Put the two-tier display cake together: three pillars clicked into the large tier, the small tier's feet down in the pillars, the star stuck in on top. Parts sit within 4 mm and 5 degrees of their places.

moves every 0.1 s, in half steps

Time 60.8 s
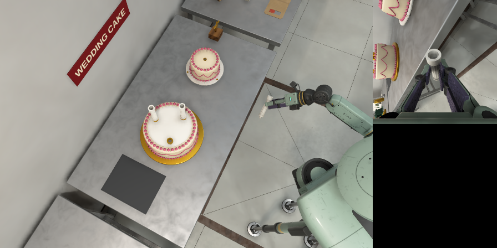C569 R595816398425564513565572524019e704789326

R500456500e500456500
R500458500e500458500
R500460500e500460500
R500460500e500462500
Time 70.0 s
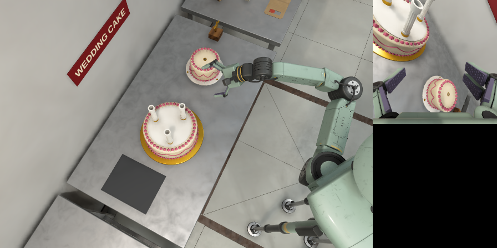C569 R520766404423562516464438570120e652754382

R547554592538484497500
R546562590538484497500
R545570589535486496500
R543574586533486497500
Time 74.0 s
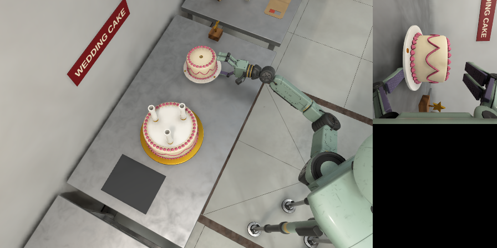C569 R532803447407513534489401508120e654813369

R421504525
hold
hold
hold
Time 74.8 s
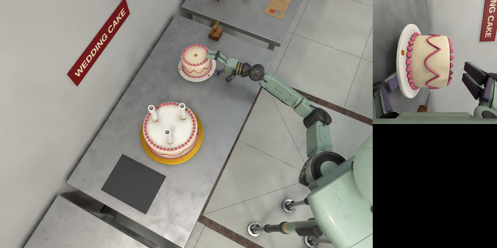C569 R520804451407512534490401508115e646812373

R502518499
R502522499500500500460
R497516500500500500460
R494506502500500500460
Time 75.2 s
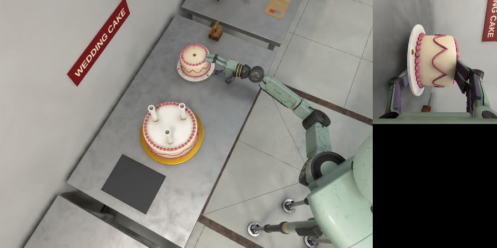C569 R520807451407512534490401508088e645814372

R496502501500500500490
R497502500500500500490
R498502501500500500490
hold
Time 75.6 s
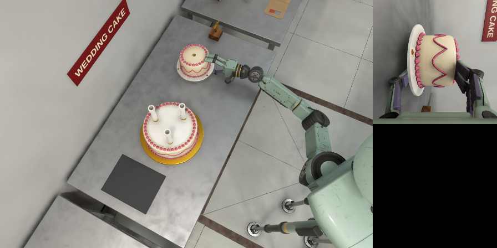C569 R520807451407511534491401507088e645815372

R500500500
R500500500499500498500
hold
hold
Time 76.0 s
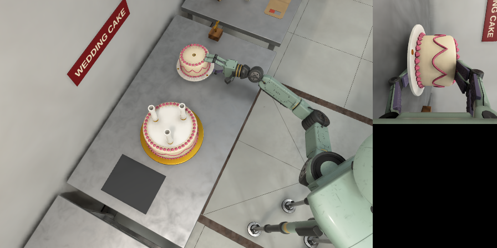C569 R520807452407511534491401507088e645814372

R500492500500500500500
R500482500502500503500
R500464500505500506500
R502448499508500511500
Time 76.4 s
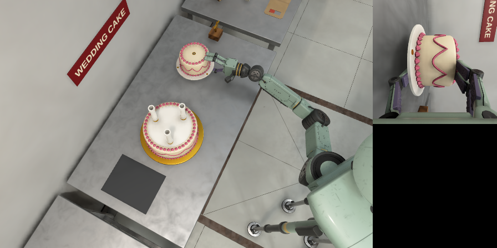C569 R520804452407510534491401506088e645813372

R498436494510498513500
R494426489509494516500
R487414477507486512500
R482408463506480508500
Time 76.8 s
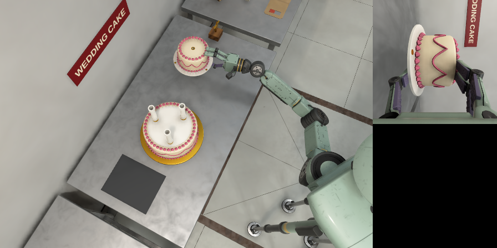C569 R518788448404501528499400501088e643813374

R475402451504476505500
R470400445502470503500
R466400438501466502500
R465404434501464502500
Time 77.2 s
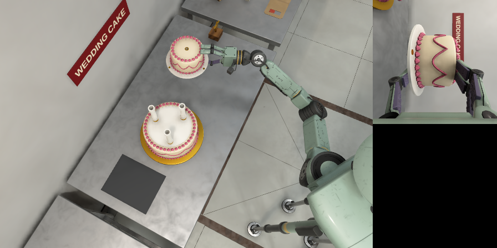C569 R512768436400502505498400499088e639804380

R464410429500464503500
R464416429501462504500
R463426428500460503500
R461436426501460502500
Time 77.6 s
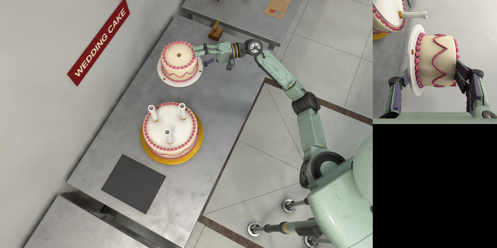C569 R504752422403502477498400499088e628794385

R461446426501460502500
R463456428500462503500
R463468428500462503500
R463474425498460501500
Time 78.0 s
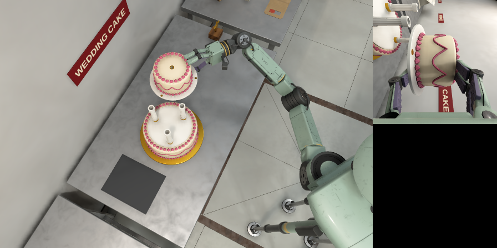C569 R497744406414503450498400497088e615786388

R463484425498460501500
R464492429498460501500
R461502426498458501500
R463506428498462501500
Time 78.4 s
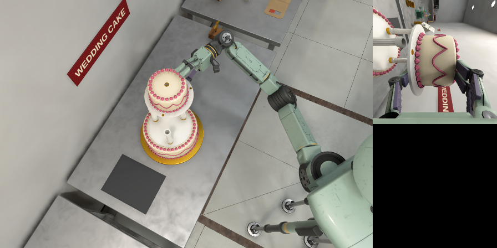C569 R490743393430503429498400497088e598780387

R467510430500464500500
R472512441500468500500
R479512456498476501500
R484510469498484501500
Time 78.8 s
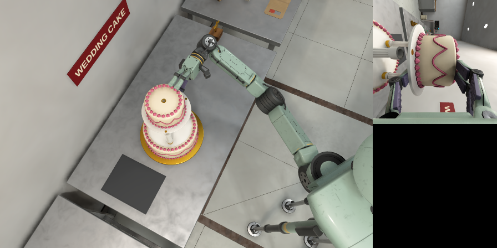C569 R484746381448504414499400496088e584776383

R493502485498492501500
R498498494
R500498500497500502500
R500498500496500501500
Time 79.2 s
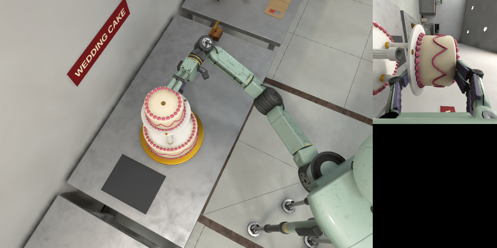C569 R483746379451504413499400496088e581775382

hold
hold
R501504502
R501510502
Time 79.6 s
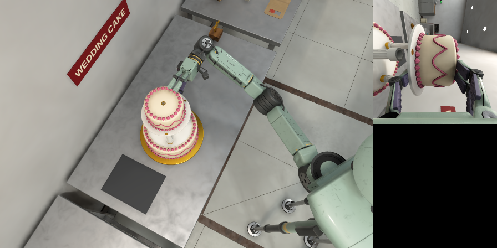C569 R483747379452504413498400497088e581776382

R503520500e512512503
R503524498497500502500e514516505
R503524500e511518502
R500520500e506518498
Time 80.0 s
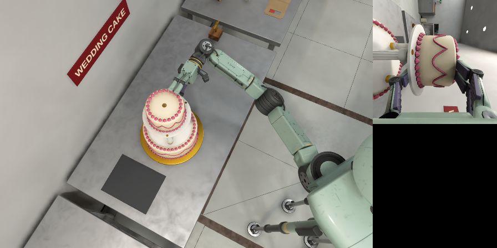C569 R484752379451503413499400497088e584778383

R500514500e499512498
R502510499e503508500
Re500506500
hold
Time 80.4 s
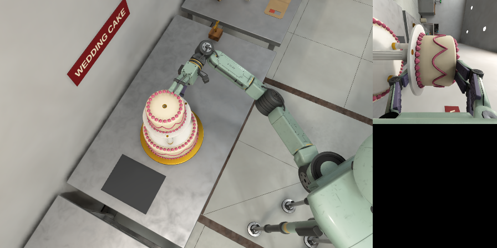C569 R484754379451503413499400497088e584780383

hold
R500502500500500500518
hold
R500500500
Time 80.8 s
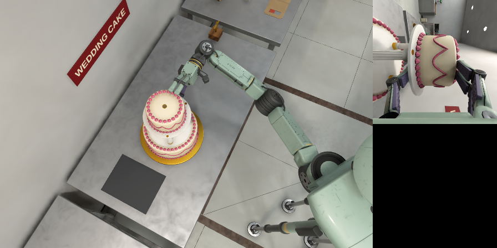C569 R484754379451503413499400497096e584780383

hold
R500500500500500500500
R500500500
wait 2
R504500509
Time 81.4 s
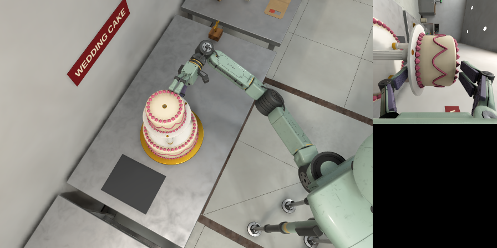C569 R484754379451503413499400497106e584780383

R511500522
R523498540
R531498554
R537498565502502499500
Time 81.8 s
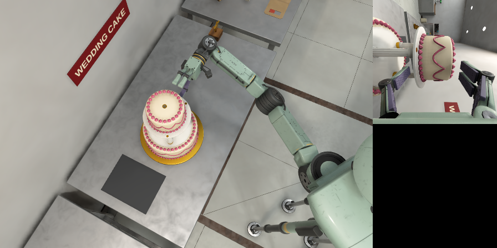C569 R488753386451503413499400497106e584777383

R538498569506504498466
R536500571514510495500
R533500570518514491500
R532504569524518489500
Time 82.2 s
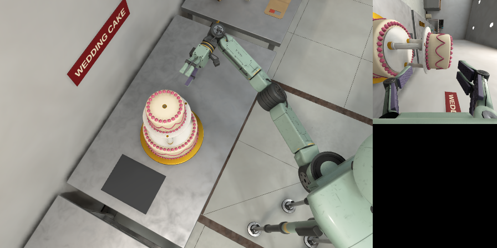C569 R495753401446511417495401490094e584767384

R528506567529522488500
R529506571533526487500
R528506569532526486500
R529508568532524486500
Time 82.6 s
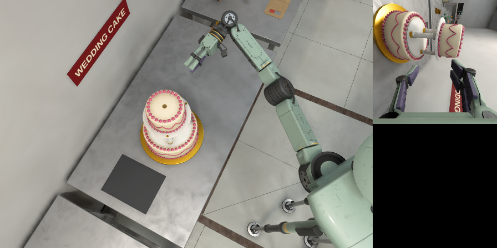C569 R501754415435533431483406471072e590759386

R529512568532524486500
R529512571533524487500
R529512568530524487500
R530514570530526487500
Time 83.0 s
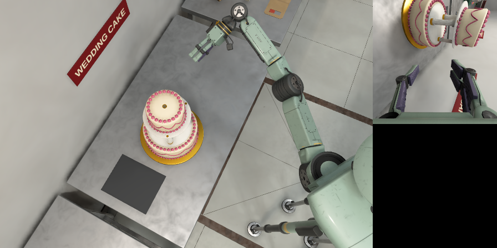C569 R507757429429552452469417455072e598754387

R529516568532526489500
R529520571532524489500
R530520573532524486500
R529522568530524487500
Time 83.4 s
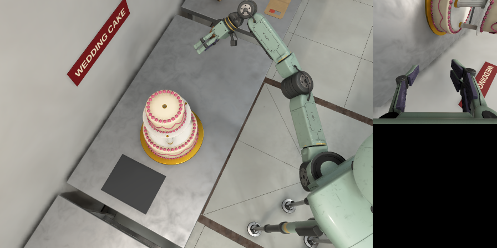C569 R513760442428565475455429446072e606752388

R530524570533526487500
R530528570532524489500
R532530571530524487500
R530532570530524487500
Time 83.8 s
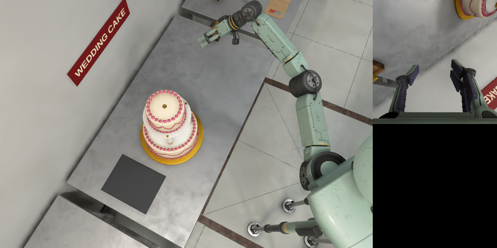C569 R520766458434575506438449441072e614752389

R530534570533526487500
R532536569533524487500
R533540570532526486500
R532544569530524487500
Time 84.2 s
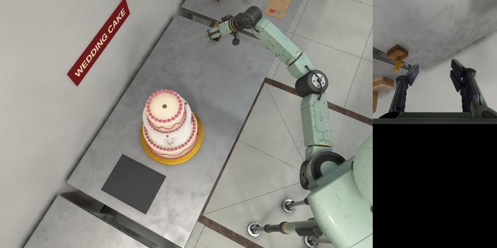C569 R526774472444576534423469444072e620753389

R530548570532524489500
R532552569532524489500
R531552567530524487500
R530554565529524488500
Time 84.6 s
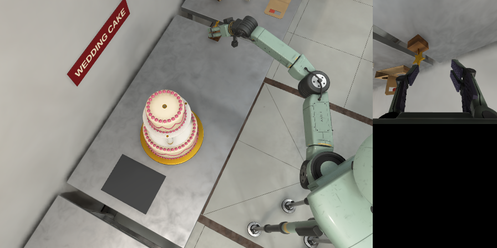C569 R532783485456571555414485451072e622755389

R525550556527522489500
R520540543521516491500
R513526528514510495500
R507512515506506498500
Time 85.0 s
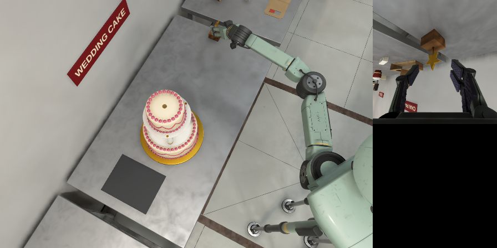C569 R536792496469563571408499461072e621757390

R502504506
hold
hold
R496508508500506500500
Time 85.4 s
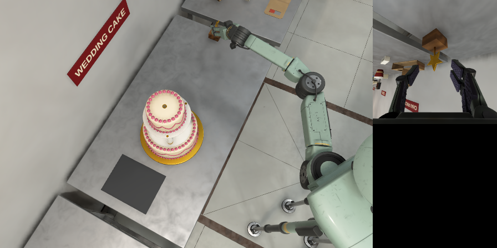C569 R537793497471562573407500463072e620758390

R490518520500510500500
R483532538502510499500
R482540549502508499460
R484538545500504500460
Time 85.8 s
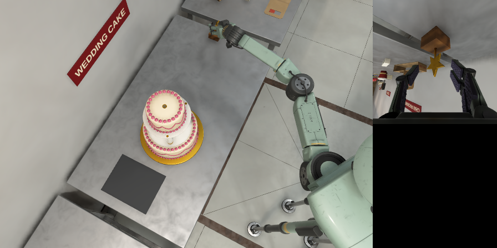C569 R535797502475562575405500469072e608762389

R490528533500502500460
R496514518501500502460
R498504507503500500460
R501500502500500500460
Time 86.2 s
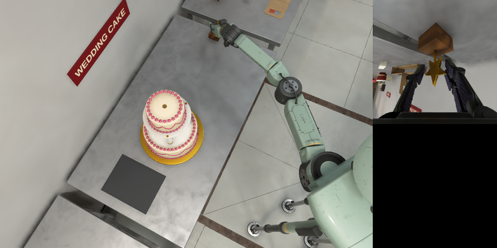C569 R533802508476561575405500470041e600765388

R500500500500500500460
R500500500
hold
hold
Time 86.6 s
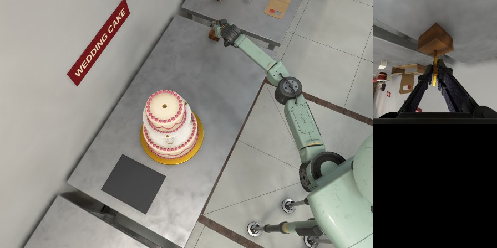C569 R533802508476562575405500470010e600765388

hold
R500486500
R500468500
R499442498
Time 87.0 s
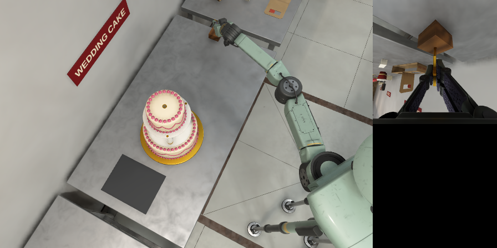C569 R533799508476561575405500470005e600763388

R500426493
R499412478500496500500
R498410461500492500500
R495408444500488500500
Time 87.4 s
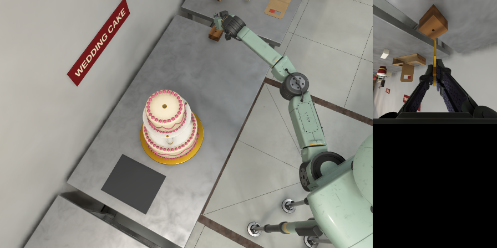C569 R532783504474561575405500467005e605754388

R494410429499486498500
R491412422497484500500
R490410417498482501500
R490410417500482500500
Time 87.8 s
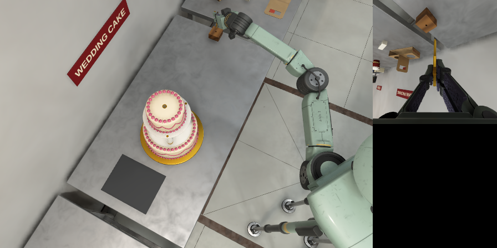C569 R531764489466561571409500457005e619743387

R487414417500482500500
R485416414497482500500
R483418412497480500500
R482420411500480500500
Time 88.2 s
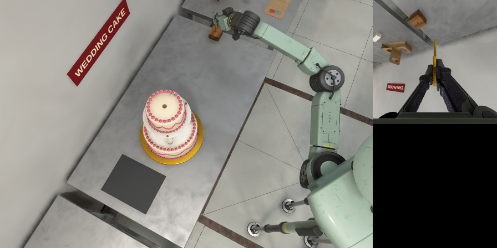C569 R529749473459561567415500448005e627734383

R481424409500480500500e521488491
R478426409500478500500e515496496
R475430408498478501500e509492496
R473434405498478501500e502496499
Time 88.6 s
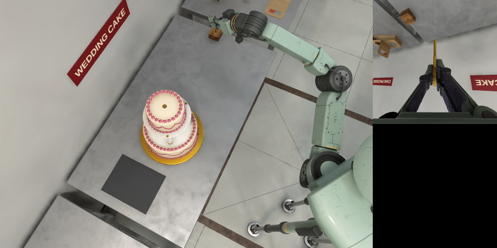C569 R524731452448561560424500435005e631731382

R470436397500476500500e494498499
R468442399500474500500
R463446395500472500500
R460452392500472500500e476502505
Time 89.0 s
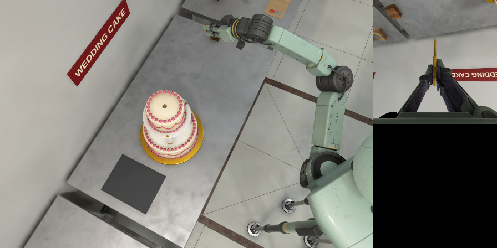C569 R519720434440561552435500424005e630729381

R455460391500472500500e466508508
R453470395500472500500e466504505
R449476393500470500500
R445482391500468500500
